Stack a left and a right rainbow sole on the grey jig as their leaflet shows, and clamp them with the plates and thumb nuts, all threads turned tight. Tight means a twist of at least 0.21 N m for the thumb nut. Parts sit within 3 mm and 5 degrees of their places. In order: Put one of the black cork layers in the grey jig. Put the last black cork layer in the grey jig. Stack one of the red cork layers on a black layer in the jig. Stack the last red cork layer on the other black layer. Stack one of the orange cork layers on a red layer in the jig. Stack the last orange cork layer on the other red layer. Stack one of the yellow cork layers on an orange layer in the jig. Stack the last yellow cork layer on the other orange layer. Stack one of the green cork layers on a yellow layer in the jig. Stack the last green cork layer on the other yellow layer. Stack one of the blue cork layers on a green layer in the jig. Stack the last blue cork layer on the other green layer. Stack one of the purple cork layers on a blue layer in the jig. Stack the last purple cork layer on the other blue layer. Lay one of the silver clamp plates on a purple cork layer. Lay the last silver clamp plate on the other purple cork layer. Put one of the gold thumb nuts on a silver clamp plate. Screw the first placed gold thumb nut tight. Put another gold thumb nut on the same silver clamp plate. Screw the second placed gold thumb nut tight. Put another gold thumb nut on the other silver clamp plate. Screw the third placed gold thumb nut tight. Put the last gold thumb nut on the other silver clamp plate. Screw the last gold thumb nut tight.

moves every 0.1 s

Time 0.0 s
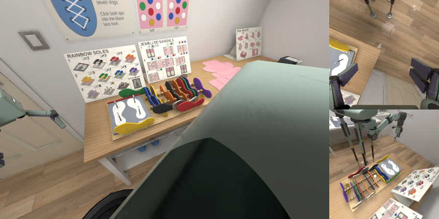C546 R413570287500600500436500423120e418538201 E450546

hold
Re496505501
Re491512504
hold
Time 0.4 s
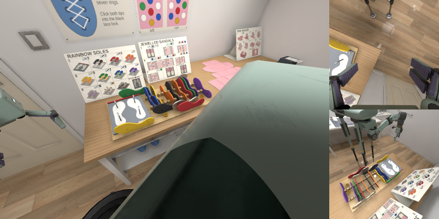C546 R413570287500600500436500423120e416540202 E450546

hold
hold
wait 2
B501497495
B502491485
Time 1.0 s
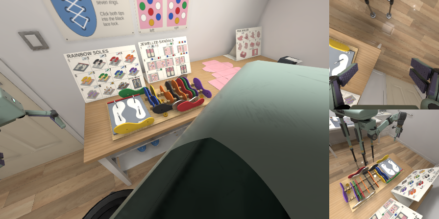C546 R413570287500600500436500423120e416541202 E450546

B502482473
B503474462
B504468453
B505464445
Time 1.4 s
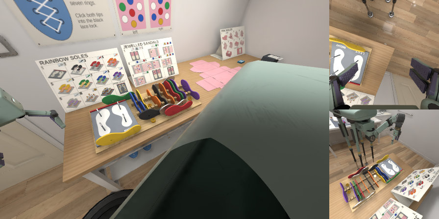C546 R413570287500600500436500423120e416541202 E450546

B505462441
B505461440
B505461441
B504464446
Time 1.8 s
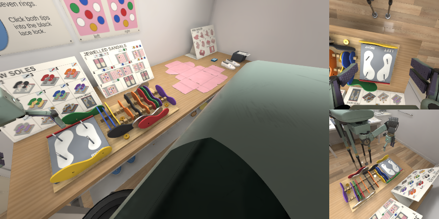C546 R413570287500600500436500423120e416540202 E450546

B504469452
B503475461
B503482472
B502489483
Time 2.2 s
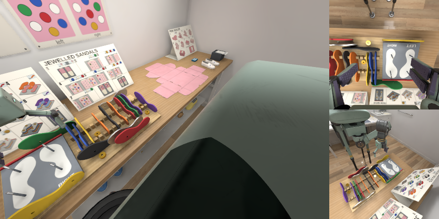C546 R413570287500600500436500423120e416540202 E450546

hold
hold
hold
hold
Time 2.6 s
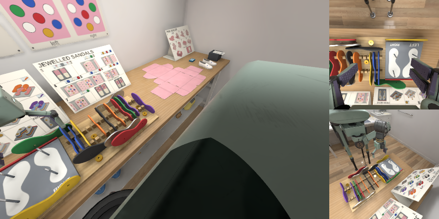C546 R413570287500600500436500423120e416541202 E450546

hold
hold
hold
E513500
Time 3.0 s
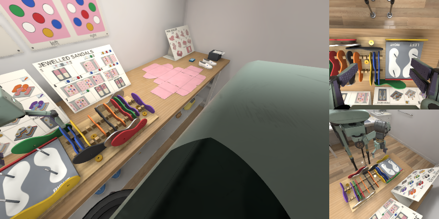C546 R413570287500600500436500423120e416541202 E450546

E539499
E573499
E605499
E627499
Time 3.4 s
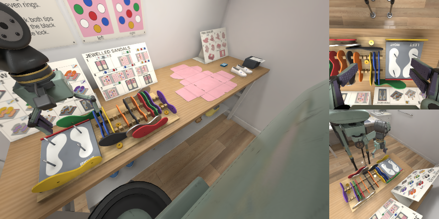C546 R434570311500600500415500447120e411541229 E468545

E635498
E629498
E606498
E571499
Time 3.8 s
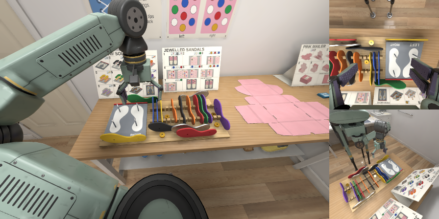C545 R484571333500600500400500496120e423541274 E498545

hold
hold
hold
hold
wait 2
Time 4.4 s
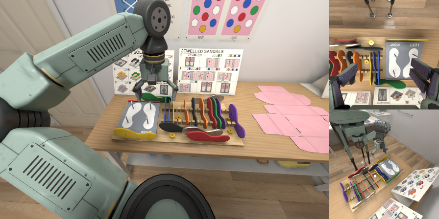C545 R493571334500600500400500505120e427541281 E503545

R501500501
R507501504
R516501509
R529502516
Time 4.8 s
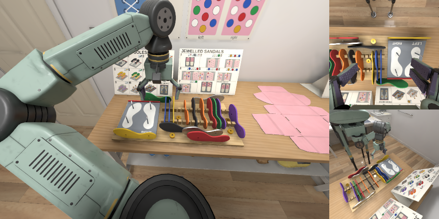C545 R498571337500600500400500505120e429540283 E503545

R539503521
R545504524
R550504527e535496542
R550504527e537503544
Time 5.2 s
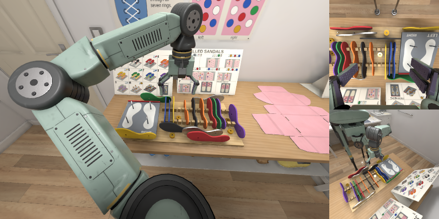C545 R517572347500600499400500505120e442536299 E503545

R550504527e539503540
R546503525
R540503522
R530502516
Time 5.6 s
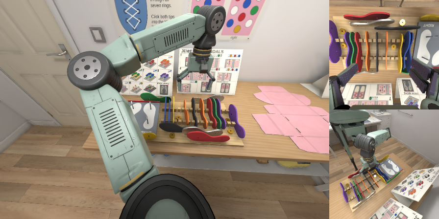C545 R536574357499600499400499505120e459537314 E503545

R520502511
R509501505
hold
hold
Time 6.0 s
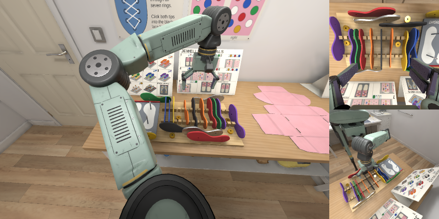C545 R539574359500600500400500505120e464537317 E503545

hold
hold
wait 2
R500501501500491500460
R501503503500482500460e501502502
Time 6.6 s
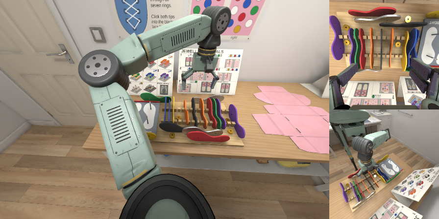C545 R539574359500600500400500500120e463536316 E503545

R501505504500473500460e501506504
R502507504500467500460
R502507504500465500460e502503502
R502506504500465500460e501506504
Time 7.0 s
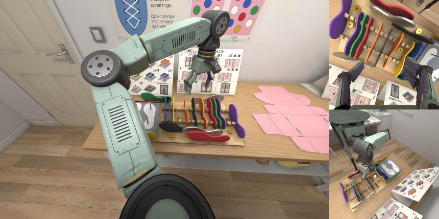C545 R540577361500600500410500456094e464538318 E503545

R501507505500466500460e501502502
R501507505500464500460e501503503
R502506504500465500460e501506504
R502507504500464500460e502502502
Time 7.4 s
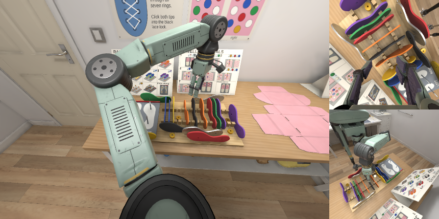C545 R541580363500600500444500417057e465540319 E503545

R502507505500465500460e502498499
R501506504500465500464e501505503
R501506504500465500500e501506504
R502508505500464500500
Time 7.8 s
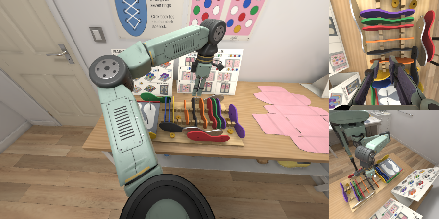C545 R541583365500600499493499400021e465541320 E503545

R502507504501465500500e501501501
R502506504501464500500e501507504
R501507504500464500500
R502507505500464500500
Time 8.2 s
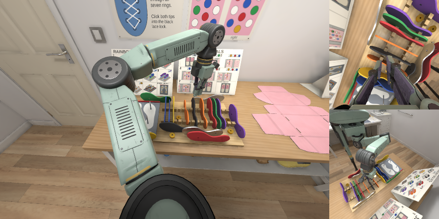C545 R542586367500600500544500410012e466542321 E503545

R502506504500465500500e502501502
R502506504500465500500e501508505
R501508505500464500500e501505503
R501509505500464500500
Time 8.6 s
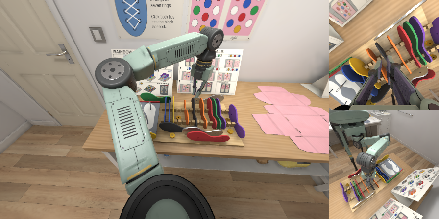C545 R543589368500600500583500444012e467543322 E503545

R501511505501465500500e501503502
R502514504500466500500e500511505
R502516503500475500500e499510504
R501515502500484500500e499506502
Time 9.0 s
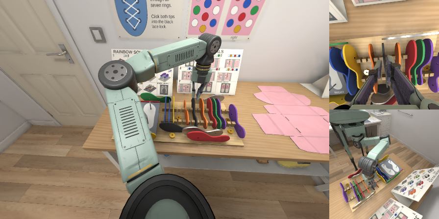C545 R543594370500600500599500488012e467546323 E503545

R500508500500493500500
R500503500
hold
R500500500
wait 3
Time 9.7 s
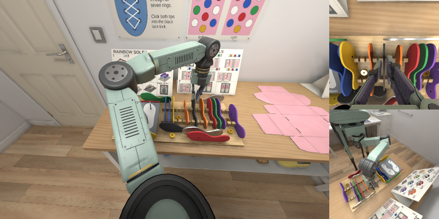C545 R544596370500600500600500494012e467546324 E503545

R500504499
R499508499500499500500
R499512499
R500513500
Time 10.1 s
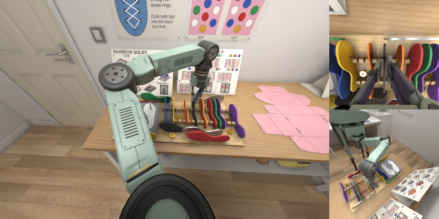C545 R543600370500600500600500495012e466547324 E503545

R500513500
R500511500
R500507500
hold
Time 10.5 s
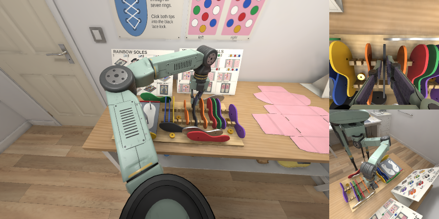C545 R543604370500600500600500495012e466549324 E503545

hold
R500499500501500500488
hold
hold
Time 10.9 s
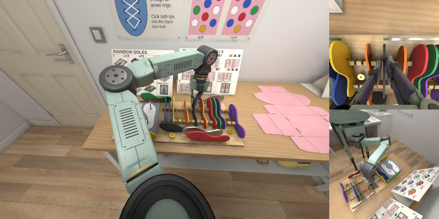C545 R543604370500600500600500495012e466549324 E503545

hold
hold
hold
hold
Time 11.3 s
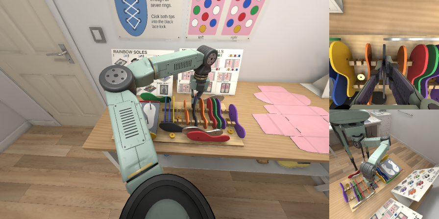C545 R543604370500600500600500495006e466549324 E503545

hold
hold
hold
R500492500
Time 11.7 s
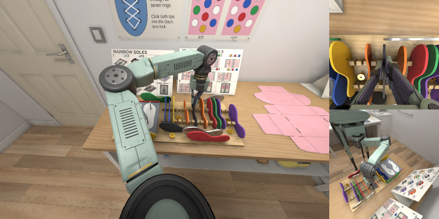C545 R543604370500600500600500495005e466549324 E503545

R500484500
R500473500
R500468499
R500464500
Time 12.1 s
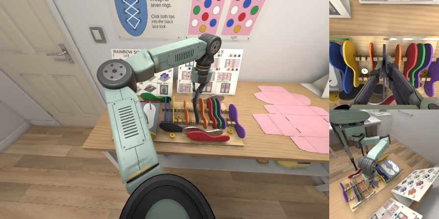C545 R543592370500600501600500495005e467545323 E503545

R500466500
R500473500
R501482500
R500492500
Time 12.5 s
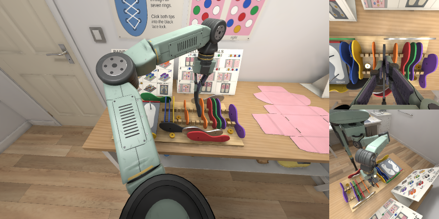C545 R543582370500600500600500495005e469540321 E503545

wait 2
R500500500
hold
R500498500
R498497500
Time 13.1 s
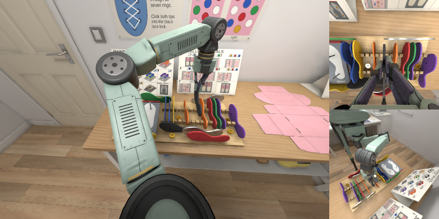C545 R543581370500600500600500495005e470539321 E503545

R490498500
R478499500500500501500
R462500500499500502500
R449500501499500503500
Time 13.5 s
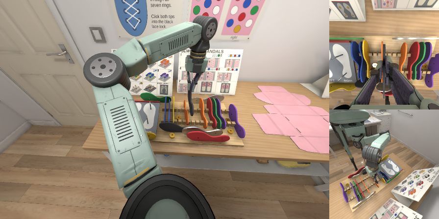C545 R531581370498600500600502495005e464539318 E503545

R441500501500500504500
R438500500500500504500
R436500500500500504500
R437500500500500504500
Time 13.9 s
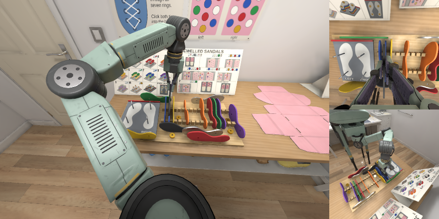C545 R505581370493600501600507495005e449539309 E503545

R436500501500500505500
R437500501500500504500e475506478
R438500501499500504500
R438500500500500504500
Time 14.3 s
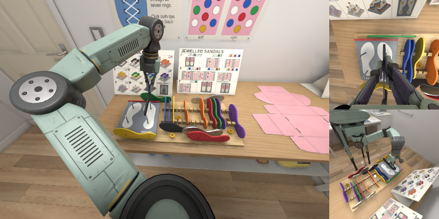C545 R478581371487599501599513495005e438542299 E503545

R436500500500500505500
R437500500500500505500
R436500501500500504500
R436500501500500504500
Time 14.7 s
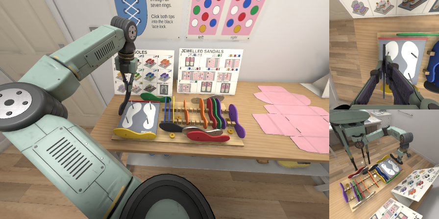C545 R451581371482598501598518494005e431543290 E503545

R438500501500500504500
R437501501501500505500
R438503501501500505500
R442507500500500504500
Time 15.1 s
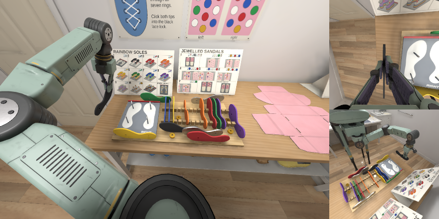C545 R424582371477597501597523495005e427544284 E503545

R458524500500500503500
R477540501
R491549501
R498548501
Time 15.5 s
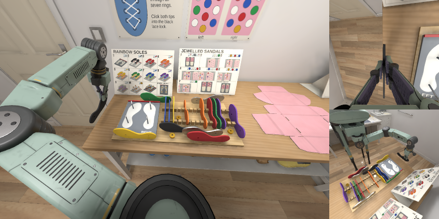C545 R415598371474597501597526494005e423551282 E503545

R501537500
R501525500501500500530
R500511500
R500504500
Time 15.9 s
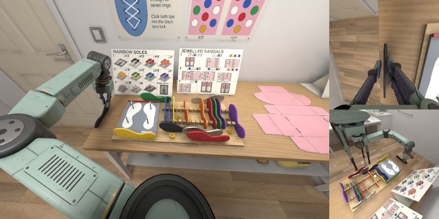C545 R415608371474597502596526495018e421557281 E503545

hold
hold
hold
R501501500500500499528
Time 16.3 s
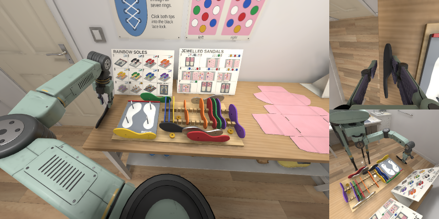C545 R415608371474597502597526495036e421557281 E503545

R505507500499500495500
R510514500499500491500
R513521500499500487500
R514523497500499485500
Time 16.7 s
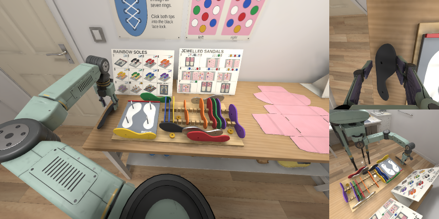C545 R419614371489599500599511495064e420561281 E503545

R508518488500498487500
R499510478500496491500e490514480
R491503469500494495500e489508471
R486499464500493498500e489504465
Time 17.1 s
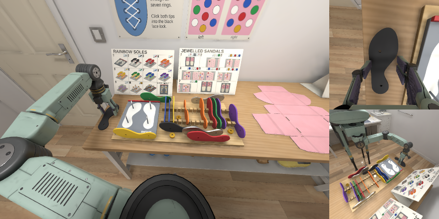C545 R418618361500600500600500501064e416567273 E503545

R487496469500494500500
R490498477499495500500
R496500489
R499500496
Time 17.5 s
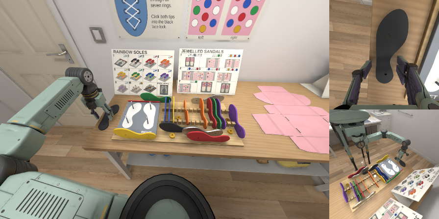C545 R415617353500600500600500507064e413567263 E503545

hold
hold
hold
R500506500500503500500
R501511500500505500500
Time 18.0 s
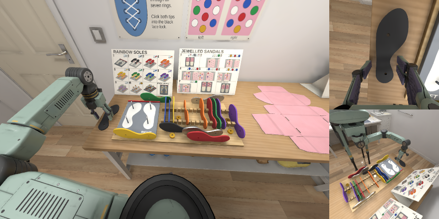C545 R415618353500600500600500505064e413568263 E503545

R501513500500504500500
R501510500
R500505500
R500504500
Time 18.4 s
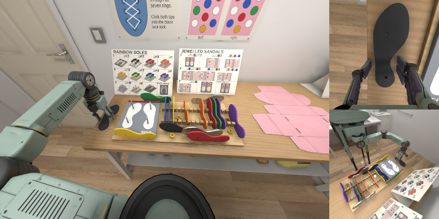C545 R415622353500600500600500502064e413570263 E503545

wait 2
R500502500
R500500500500500500490
R500500500500500500490
R500500500500500500490
